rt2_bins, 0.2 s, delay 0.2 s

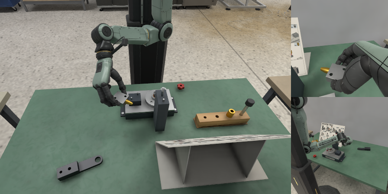R 407 -205 178, 30 42 -85, 82 -57 1, 44, tips 19 24 149, 30 87 150, 8 87 149, -13 51 67. Base. Camera 875 -175 677, -67 11 -73, 15 99 2

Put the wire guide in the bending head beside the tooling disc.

0 114 141 124 128 128 159 191 128 128 128 128 128 128 128 128 128 128 128 128 128 128 128
